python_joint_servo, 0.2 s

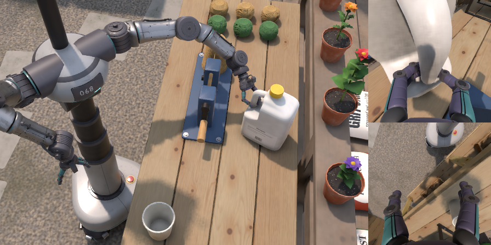R joints 147 30 21 124 -55 -45 -42, 283 -184 215, 0 0 -100, 0 100 0, 83, tips 0 -50 96, 8 49 97, -8 49 97. L joints 95 69 36 51 27 -36 -15, 415 486 147, 82 -19 -54, -22 -97 0, 15, tips 0 13 95, 8 -11 96, -8 -15 96. Torso joints 384. Camera 961 -319 1385, -43 37 -83, 64 77 1
right.servo_j([2.573, 0.518, 0.358, 2.159, -0.954, -0.790, -0.732])
right.gripper.move(0.083)
right.move_thumb(0.000, -0.050, 0.096)
right.move_index(0.008, 0.049, 0.097)
right.move_middle(-0.008, 0.049, 0.097)
left.servo_j([1.656, 1.203, 0.634, 0.889, 0.475, -0.630, -0.266])
left.gripper.move(0.015)
left.move_thumb(0.000, 0.013, 0.095)
left.move_index(0.008, -0.011, 0.096)
left.move_middle(-0.008, -0.015, 0.096)
torso.move(0.384)

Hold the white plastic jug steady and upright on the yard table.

right.servo_j([2.571, 0.518, 0.359, 2.155, -0.954, -0.791, -0.734])
left.servo_j([1.657, 1.171, 0.651, 0.918, 0.510, -0.529, -0.247])
left.gripper.move(0.000)
left.move_thumb(0.000, -0.006, 0.086)
left.move_index(0.008, 0.005, 0.089)
left.move_middle(-0.008, 0.000, 0.091)
